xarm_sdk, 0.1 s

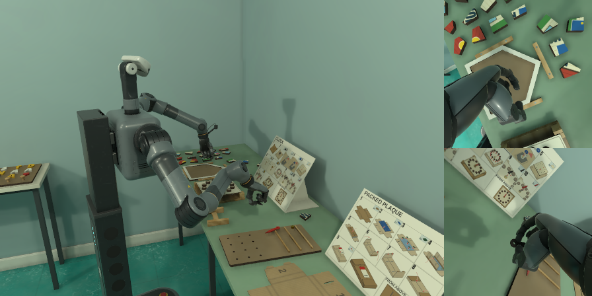R 508 -264 95, 1 -1 -100, 99 -13 1, 0, tips 16 35 107, 25 55 108, 6 45 64, -13 42 57. L 601 355 108, 8 -70 -71, -8 -71 70, 14, tips 17 -25 107, 26 -68 109, 6 -44 74, -13 -40 67. Base. Camera -291 -1381 830, 46 83 -32, 87 -49 -2
right.set_servo_cartesian([507.8, -264.2, 95.4, 179.5, 0.8, 82.7])
right.set_gripper_position(0)
right.move_thumb(16.3, 34.6, 106.8)
right.move_index(24.7, 54.8, 108.2)
right.move_middle(5.6, 44.9, 63.7)
right.move_ring(-13.5, 42.1, 57.2)
left.set_servo_cartesian([601.2, 354.6, 107.9, 135.3, -6.6, -0.3])
left.set_gripper_position(127)
left.move_thumb(17.0, -25.0, 107.3)
left.move_index(25.9, -67.7, 108.5)
left.move_middle(5.6, -44.1, 74.4)
left.move_ring(-13.1, -40.2, 66.8)
base.move(0.0, 0.0, 0.0)

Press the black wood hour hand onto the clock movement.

right.set_servo_cartesian([509.2, -199.6, 95.2, 179.2, 0.4, 94.7])
right.set_gripper_position(5)
right.move_thumb(18.4, 42.3, 103.6)
right.move_index(23.7, 47.3, 104.0)
right.move_middle(5.6, 44.9, 63.6)
right.move_ring(-13.3, 41.4, 57.8)
left.set_servo_cartesian([601.0, 354.7, 107.6, 135.3, -6.6, -0.3])
left.set_gripper_position(124)
left.move_thumb(16.9, -25.0, 107.3)
left.move_index(25.6, -67.0, 108.5)
left.move_middle(5.6, -44.2, 74.0)
left.move_ring(-13.1, -40.2, 66.9)
base.move(0.0, -0.2, 0.0)
